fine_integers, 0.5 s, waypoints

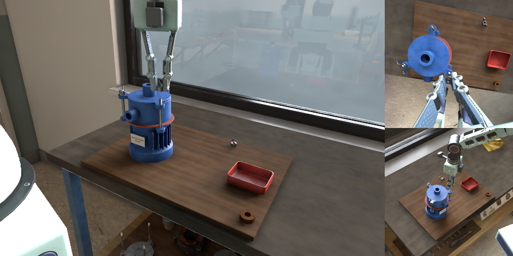R 448 235 245, 1 0 -100, 65 -76 1, 16. Base. Camera 58 -273 423, 64 64 -42, 72 -69 4
44828,23540,24539,29407,10922,93,1559,0,0,0

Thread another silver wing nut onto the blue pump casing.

44936,23589,21339,29430,11032,120,798,9,3,0
